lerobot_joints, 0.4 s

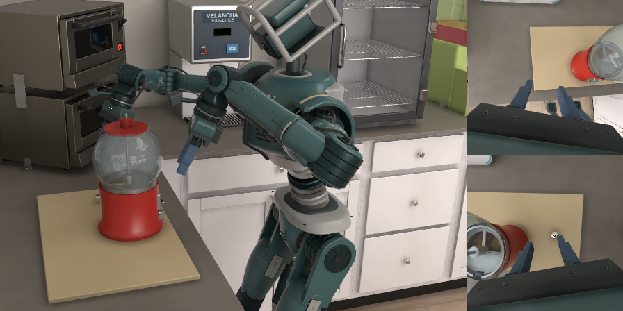R joints 85 45 -72 107 -105 87 42, 518 -163 1101, 40 13 -91, 30 -95 -1, 48. L joints 108 71 -76 127 -83 92 42, 396 258 1190, 41 -11 -91, -26 -97 0, 50. Torso joints 448. Base. Camera 692 1490 1672, -30 -89 -34, -95 31 2
{"right_j1.pos": 85.3, "right_j2.pos": 45.3, "right_j3.pos": -71.7, "right_j4.pos": 107.4, "right_j5.pos": -105.4, "right_j6.pos": 86.9, "right_j7.pos": 42.4, "right_grip.pos": 43, "left_j1.pos": 108.3, "left_j2.pos": 71.0, "left_j3.pos": -76.2, "left_j4.pos": 127.0, "left_j5.pos": -83.1, "left_j6.pos": 92.5, "left_j7.pos": 42.4, "left_grip.pos": 45, "t1.pos": 448.0, "forward.pos": 0.0, "left.pos": 0.0, "turn_left.pos": 0.0}

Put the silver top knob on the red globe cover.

{"right_j1.pos": 74.5, "right_j2.pos": 46.6, "right_j3.pos": -77.0, "right_j4.pos": 105.9, "right_j5.pos": -118.0, "right_j6.pos": 77.9, "right_j7.pos": 48.8, "right_grip.pos": 43, "left_j1.pos": 108.3, "left_j2.pos": 71.0, "left_j3.pos": -76.2, "left_j4.pos": 127.0, "left_j5.pos": -83.1, "left_j6.pos": 92.5, "left_j7.pos": 42.4, "left_grip.pos": 45, "t1.pos": 448.1, "forward.pos": 0.0, "left.pos": 0.0, "turn_left.pos": 0.0}
